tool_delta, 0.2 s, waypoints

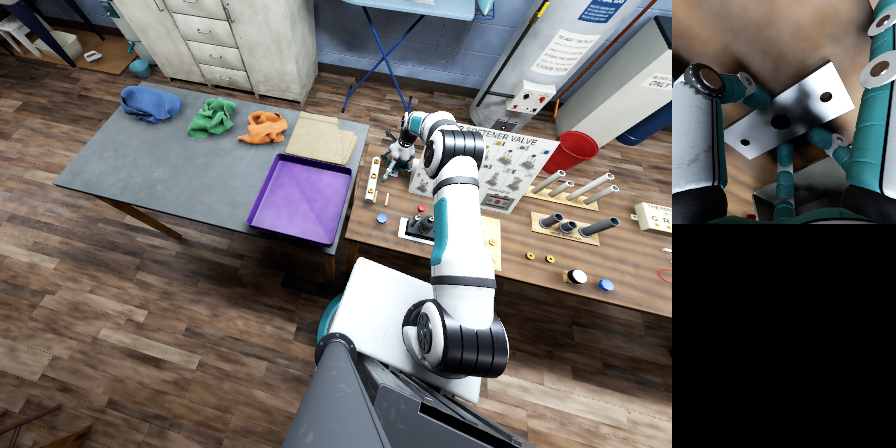R 276 871 668, -1 100 1, 94 1 -34, 48, tips 0 -33 136, 102 -33 139, 17 27 135, -18 26 135, -102 -33 138. Base. Camera 1674, 0 92 40, 100 0 0

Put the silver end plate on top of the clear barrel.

R498501504501500500497t500504499i495501503m502497500r498497500l507502504 B500500500
